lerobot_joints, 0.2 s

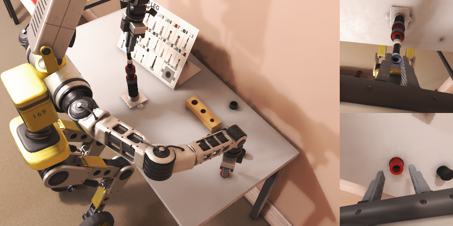R joints 102 76 -118 76 -83 75 -129, 420 -530 51, 0 0 -100, 79 61 0, 49. L joints 115 11 -86 86 -51 105 -106, 340 -4 309, -25 4 -97, -14 -99 0, 20. Torso joints 270. Base. Camera -117 -929 1186, 35 51 -78, 82 -57 0
{"right_j1.pos": 102.2, "right_j2.pos": 75.6, "right_j3.pos": -118.2, "right_j4.pos": 76.4, "right_j5.pos": -82.8, "right_j6.pos": 74.7, "right_j7.pos": -128.7, "right_grip.pos": 45, "left_j1.pos": 115.4, "left_j2.pos": 11.3, "left_j3.pos": -85.7, "left_j4.pos": 86.5, "left_j5.pos": -51.2, "left_j6.pos": 105.0, "left_j7.pos": -106.5, "left_grip.pos": 18, "t1.pos": 270.2, "forward.pos": 0.0, "left.pos": 0.0, "turn_left.pos": 0.0}

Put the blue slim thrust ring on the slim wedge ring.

{"right_j1.pos": 102.1, "right_j2.pos": 75.5, "right_j3.pos": -118.2, "right_j4.pos": 76.2, "right_j5.pos": -82.7, "right_j6.pos": 74.7, "right_j7.pos": -128.8, "right_grip.pos": 45, "left_j1.pos": 115.0, "left_j2.pos": 11.1, "left_j3.pos": -85.9, "left_j4.pos": 86.2, "left_j5.pos": -50.9, "left_j6.pos": 105.3, "left_j7.pos": -106.7, "left_grip.pos": 0, "t1.pos": 270.3, "forward.pos": -0.1, "left.pos": 0.0, "turn_left.pos": 0.0}
